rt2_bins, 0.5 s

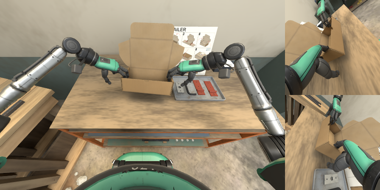R 475 -180 142, 3 14 -99, 39 91 14, 56, tips 15 21 124, 22 90 125, 8 94 126, -10 40 66, -22 39 60. L 491 133 137, 3 -6 -100, -22 97 -7, 73, tips 15 -9 124, 24 -94 125, 4 -100 125, -10 -40 66, -21 -39 59. Base. Head 0 46. Camera 140 -2 494, 59 0 -81, 0 -100 0

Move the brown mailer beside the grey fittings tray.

0 125 137 128 125 129 134 151 128 128 128 128 126 127 127 124 127 128 128 128 128 128 128 118 137 127 125 129 142 109 128 128 128 128 132 127 128 134 126 128 128 128 128 128 128 128 128 128 128 128
